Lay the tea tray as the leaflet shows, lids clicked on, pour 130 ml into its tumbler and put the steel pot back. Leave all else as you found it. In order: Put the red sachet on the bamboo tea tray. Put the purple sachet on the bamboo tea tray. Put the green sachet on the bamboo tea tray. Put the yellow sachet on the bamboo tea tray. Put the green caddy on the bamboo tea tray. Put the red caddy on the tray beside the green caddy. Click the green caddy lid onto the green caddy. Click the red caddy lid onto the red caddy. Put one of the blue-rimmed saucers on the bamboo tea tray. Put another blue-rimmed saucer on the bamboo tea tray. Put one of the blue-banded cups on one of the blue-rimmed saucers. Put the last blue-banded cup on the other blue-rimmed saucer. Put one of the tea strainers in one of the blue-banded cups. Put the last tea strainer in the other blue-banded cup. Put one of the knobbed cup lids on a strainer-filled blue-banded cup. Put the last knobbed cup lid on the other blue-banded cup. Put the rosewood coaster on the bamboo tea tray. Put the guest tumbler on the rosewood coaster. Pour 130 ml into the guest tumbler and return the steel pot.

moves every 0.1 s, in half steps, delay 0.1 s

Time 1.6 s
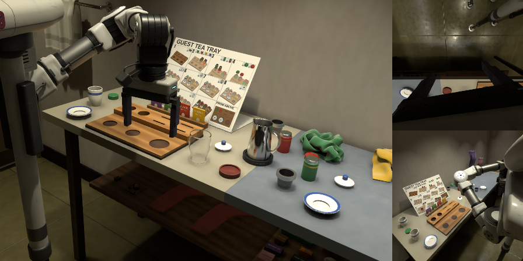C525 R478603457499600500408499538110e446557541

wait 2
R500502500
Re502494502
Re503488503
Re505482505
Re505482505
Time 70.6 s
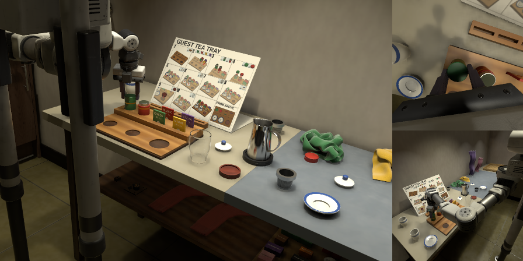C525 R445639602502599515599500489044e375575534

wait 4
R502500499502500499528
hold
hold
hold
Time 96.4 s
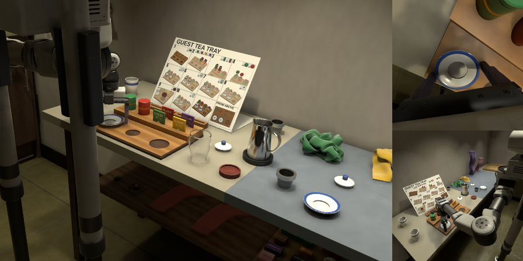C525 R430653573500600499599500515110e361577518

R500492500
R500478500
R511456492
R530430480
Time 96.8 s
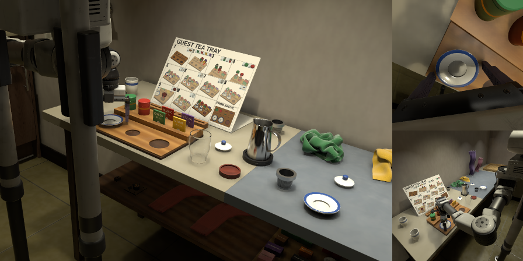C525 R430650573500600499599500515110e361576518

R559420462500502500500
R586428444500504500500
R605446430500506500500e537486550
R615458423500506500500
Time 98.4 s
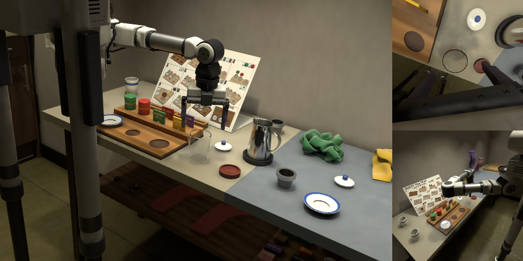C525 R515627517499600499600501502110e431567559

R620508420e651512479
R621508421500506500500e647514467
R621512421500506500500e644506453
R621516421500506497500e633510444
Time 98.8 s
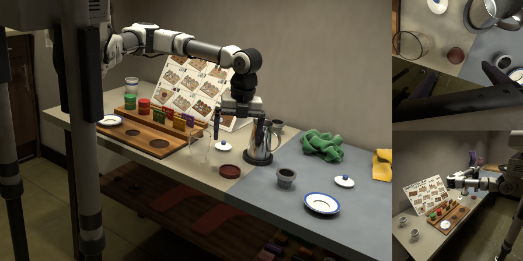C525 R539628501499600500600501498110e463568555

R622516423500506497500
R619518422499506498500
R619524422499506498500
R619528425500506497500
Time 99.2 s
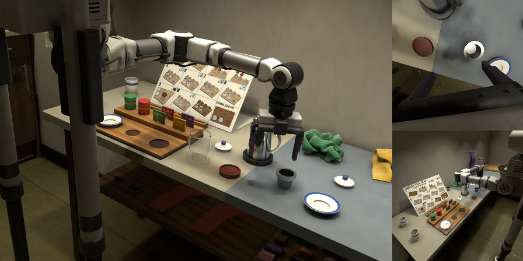C525 R563632485498600500600502494110e489570542

R617536426
R616544428500504497500
R597552439500504500500
R569556459500504500500
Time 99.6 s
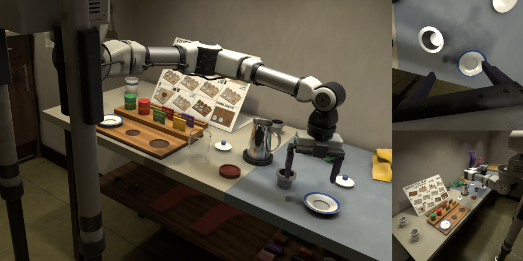C525 R586640469499600500600501491110e509573522

R537546480
R516524495500502497500
hold
R501502504
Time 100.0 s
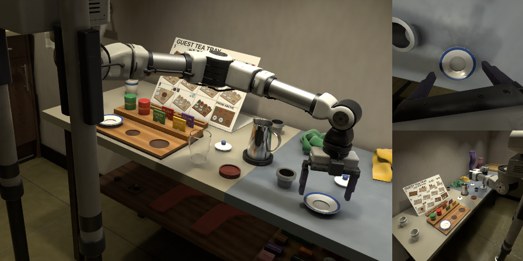C525 R593647465498600501599502489110e516576510

hold
hold
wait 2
R500500503
hold
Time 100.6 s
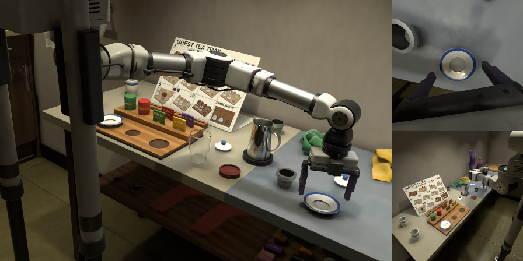C525 R593647465499600501599501489110e516577510

hold
hold
R500516500
R500534497
R500542497
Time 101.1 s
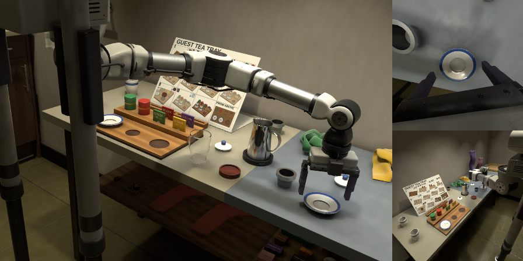C525 R593648466499600501599501489110e516577511

R502536499
R500522500
hold
hold
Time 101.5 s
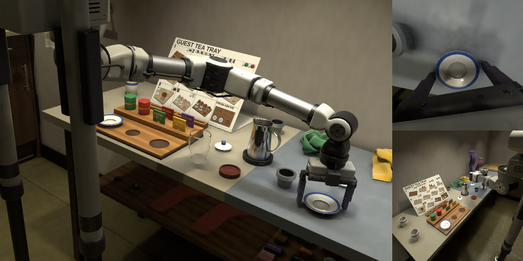C525 R593655465499600501599501489110e516580509

hold
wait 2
R500500500499500498460
R500500500500500500460
R500500500500500500460
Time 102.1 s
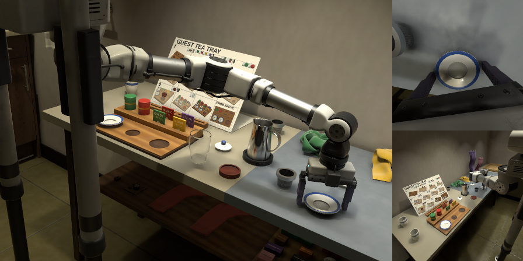C525 R593655465499600500599501489110e516580509

hold
R500500500500500500460
R500500500500500500490
R495482504500500500490
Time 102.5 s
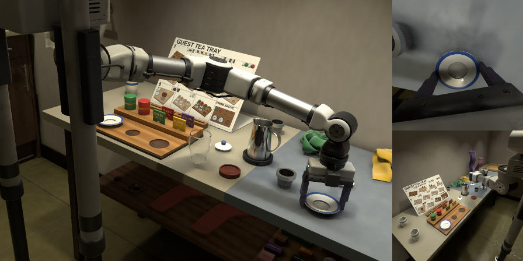C525 R593655465499600500599501489093e516581509

R485450511500500500490
R465424526
R434416546e452468583
R409426562e432474600
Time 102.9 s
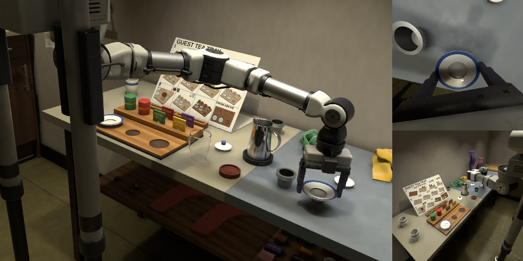C525 R588645468500600500599500489093e514576515

R395438570e417472606
R387454573e407474600
R384462575e400484591
R384466578
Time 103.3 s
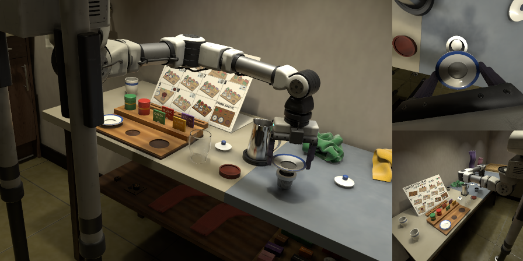C525 R567633482500600500599500489093e498571535

R382474576
R381482578
R382484579
R382488579
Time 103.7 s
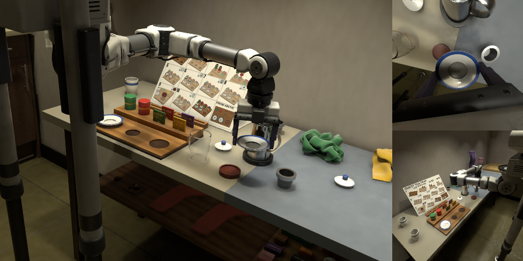C525 R544628497500600500599500489093e475568551

R381490578
R379494579
R379496579e342504514
R382500579
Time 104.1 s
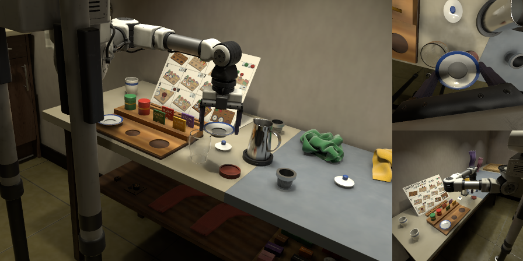C525 R521626513500600499599500489093e447566559

R382504579500500500500
R382508579
R381510578
R382514576
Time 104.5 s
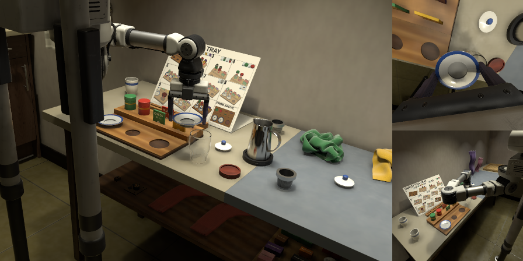C525 R497626528501600499599499489093e414567556

R382520576e364508433
R384528575
R387534576
R392544572
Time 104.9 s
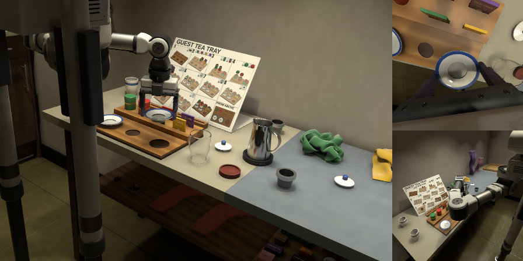C525 R474631544501600499599499489093e386569543

R398560567
R419570555
R449570535
R476554515
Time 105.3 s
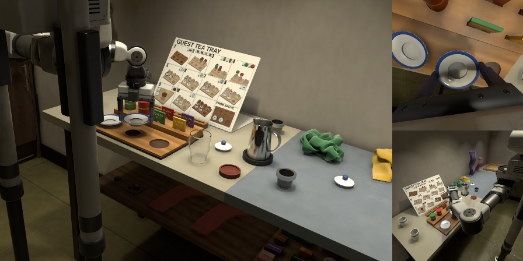C525 R455643556501600499599499489093e370572530

R494526505
R498506501
hold
hold
hold
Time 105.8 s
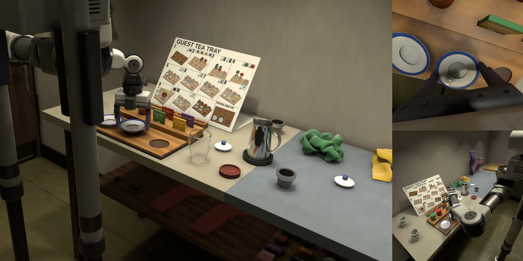C525 R453648557501600499599499489093e369574528

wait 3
R500506497
R500514497498500501500
R500520497
R500520500
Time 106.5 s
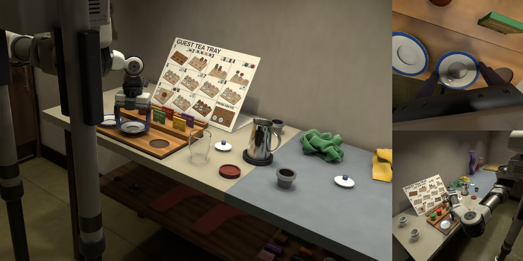C525 R454650557500600499599500489093e369575528

R500514500
hold
R500502500
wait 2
R500502500500500500517
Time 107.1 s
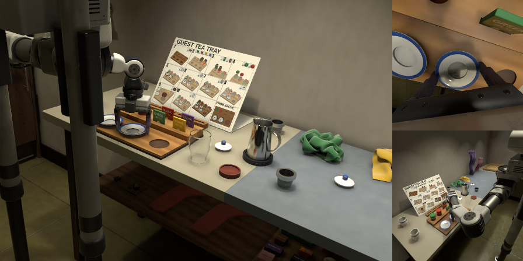C525 R453652557500600499599500489093e369576528

hold
hold
hold
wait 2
R500492500
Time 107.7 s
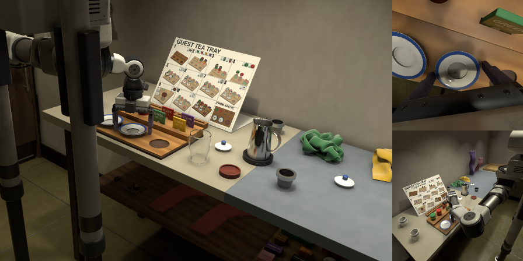C525 R454652557500600498599500489110e369576529

R500478500
R498456511502498499500e496482498
R495434534504498499500e494470499
R488426568510496500500e501468504
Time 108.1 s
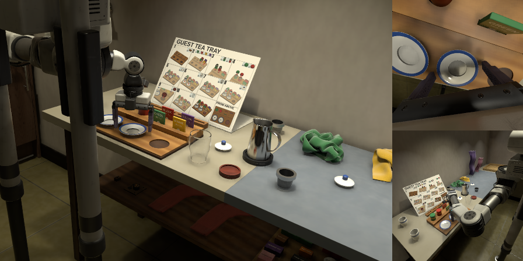C525 R453648557500600499599500489110e369574528

R485432601514494499500e508466511
R483446622516490498500
R481456633519490499500
R479466637520490500500
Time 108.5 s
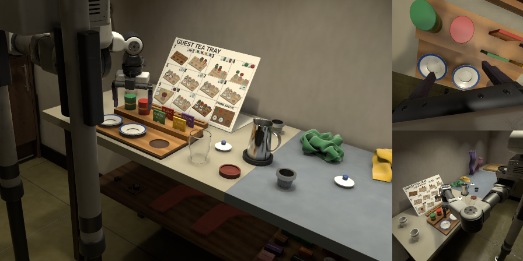C525 R451635575501600507600500494110e370568530

R480474639522492499500
R479480640522490499500
R479484640522490499500
R479486640521490502500
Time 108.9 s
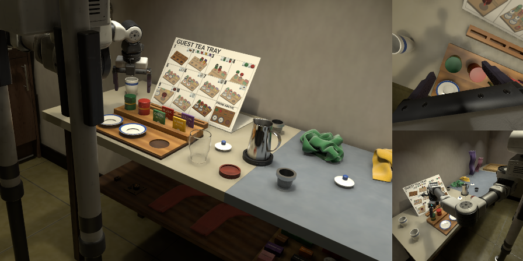C525 R446629603500598520600500500110e375565535

R479492640521490502500
R477496641523490501500
R477502641523490501500
R479510640522490503500
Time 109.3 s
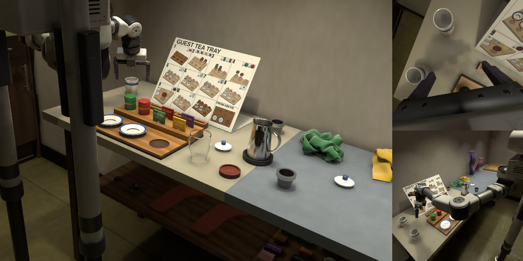C525 R442627631498594533600500507110e384566543

R479518637522490503500
R482528617520492503500
R486536585514494502500
R491534549
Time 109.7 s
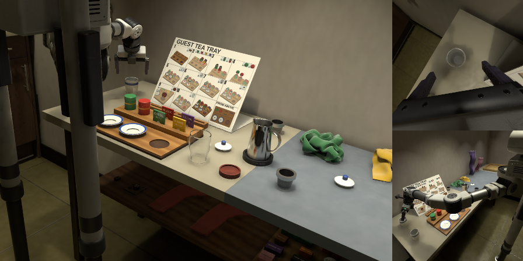C525 R438630657494589545599500514110e399570551

R495520521506498501500
hold
hold
hold
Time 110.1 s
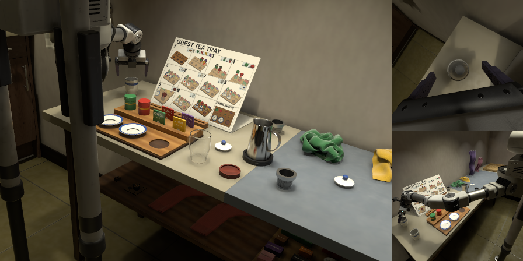C525 R436635664492587548599500515110e404573553

hold
hold
R500518500500500500476
R498538501
R498548501
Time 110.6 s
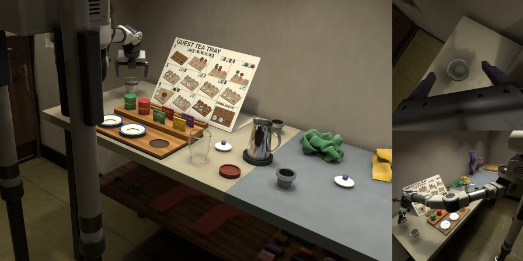C525 R436637664492587549599500515110e404573553

R500542500
R500538500
R500534500
R500522500
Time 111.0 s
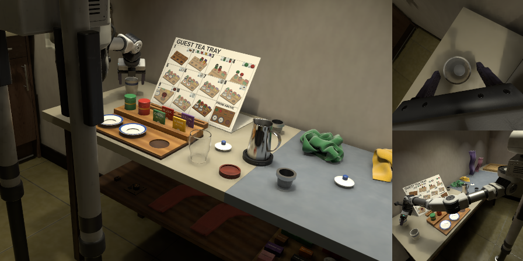C525 R436645664492587549599500515086e406577553

hold
hold
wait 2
R500500500500500500460
R500500500500500500460
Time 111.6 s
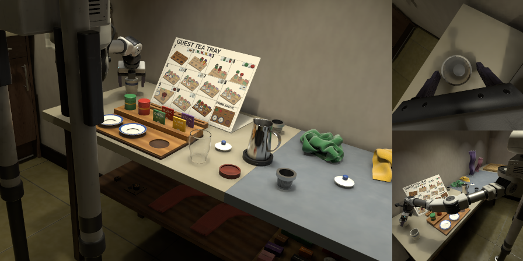C525 R436647664492587549599500515086e406579553

R500500500500500500460
R500500500500500500460
R500500500500500500460
R500500500500500500490
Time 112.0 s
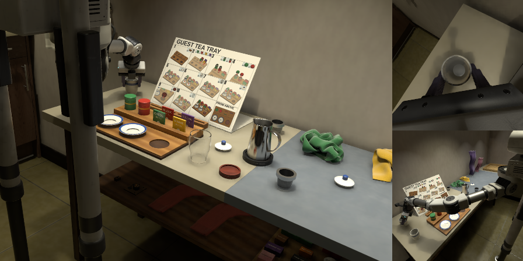C525 R436647664492587549599500515056e406579553

R502484493500498500490
R503456480500498500490
R507430455500494500500
R511422420500490500500
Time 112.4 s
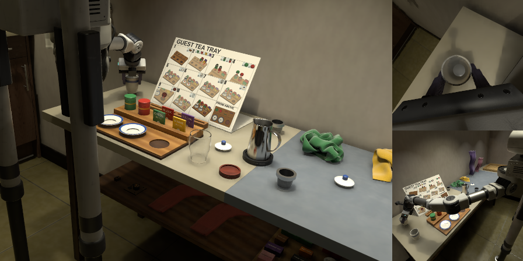C525 R437642661491587549599500517056e404577552

R516428394500484500500
R517440378498482501500
R520452371498482501500
R520460369497482500500
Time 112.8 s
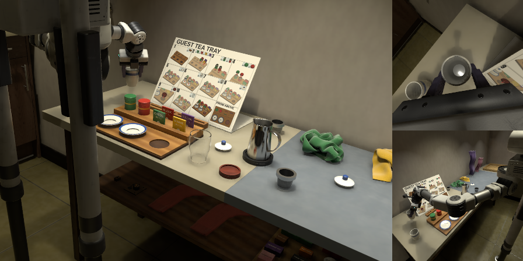C525 R440628640486587548596500527056e389567546

R520468366497482500500
R520472366497480500500e465486473
R522480365498480501500
R522486365498480501500
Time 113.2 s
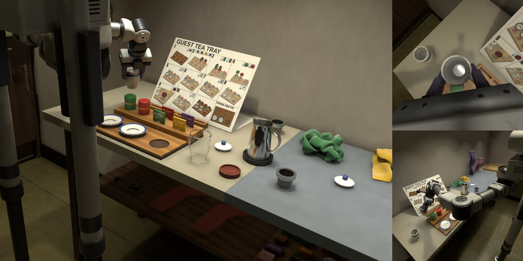C525 R444621614481587546592500539056e380562539

R523492362498480501500
R521498363500480500500
R521508363500480500500e504496502
R522522365497482500500e514472509
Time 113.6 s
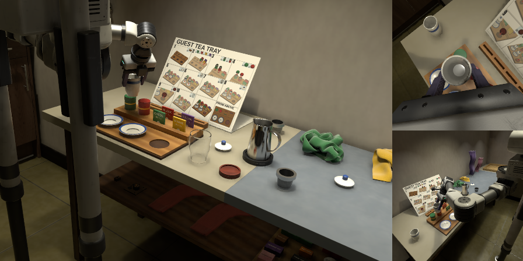C525 R449620586475587543586500551056e377561537

R521540370497482500500e533454521
R520560381498484501500e540482530
R515572409498486501500
R510574446497492500500
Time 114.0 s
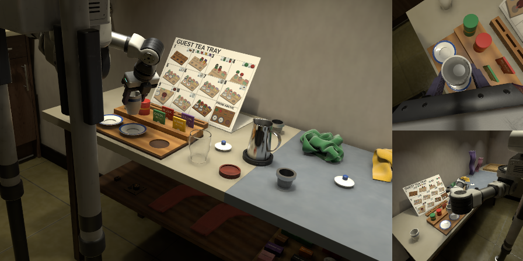C525 R453629561470587540580500560056e381556540

R505554476499496498500
R501526492
hold
hold
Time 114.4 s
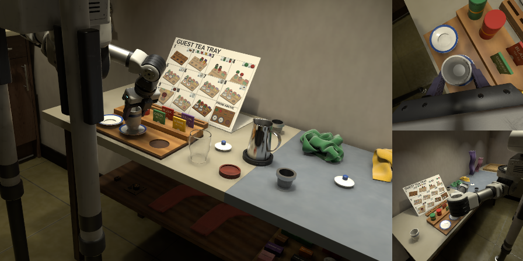C525 R453638557469587538578500563056e385563543

R500508500
R500516500
R500520500
R500520500
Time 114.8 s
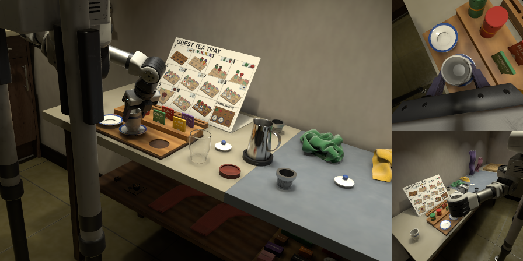C525 R453640557469587538578500562056e385563543

R500514500
hold
hold
R500504500500500500530
hold
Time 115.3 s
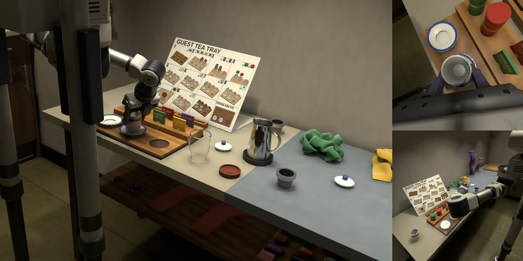C525 R453642557469587539578500562056e385565543

hold
hold
hold
hold
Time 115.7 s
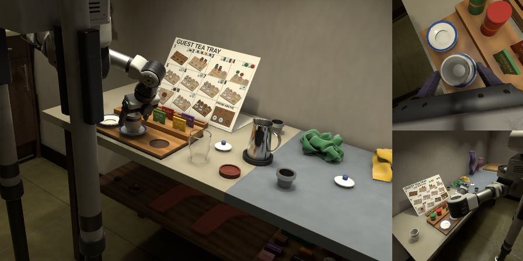C525 R453642557469587539578500562086e385565543

R500492500
R500478500
R500464500
R499458498
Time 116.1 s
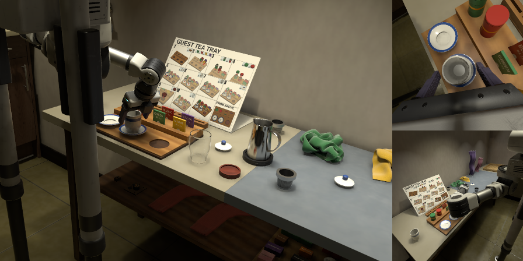C525 R453639557469587539578500562086e385564543

R491458514498500497500
R474462539494500495500
R453468567488500491500
R434476593483500487500
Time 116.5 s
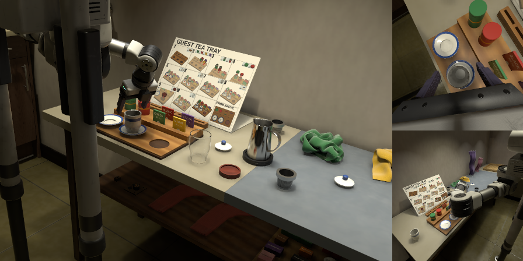C525 R450631561471589536578500562086e381559540

R423486608481500484500
R420492614481500484500
R420496614481500484500
R421498615481500484500
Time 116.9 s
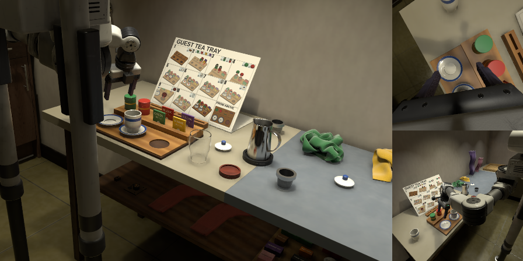C525 R435629583480595524578500563086e368557528

R421500615481500484500
R423502614482500486500
R421508612482500486500
R423514611482502486500
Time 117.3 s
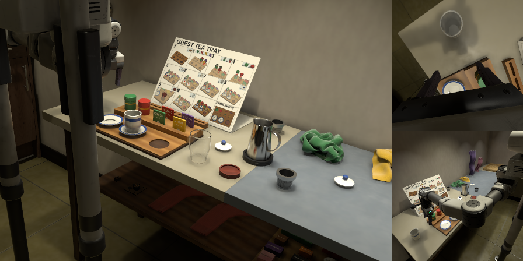C525 R419629606491599510578501563086e368560528

R432520600485502486500
R450526577489500488500
R469524545494500495500
R487514519497500500500
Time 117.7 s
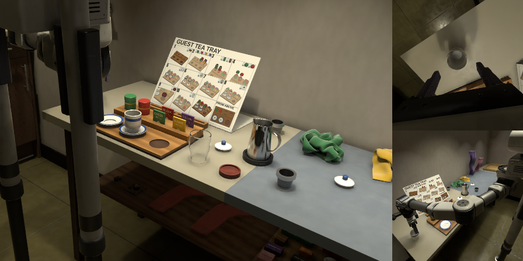C525 R406634624500600500578500563086e377565537

R499504506
hold
hold
R500520500
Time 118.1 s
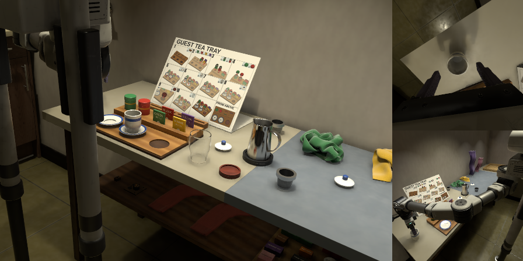C525 R405635625500600499578501563086e380566539

R500538500
R502546499
R500542500
R500538500
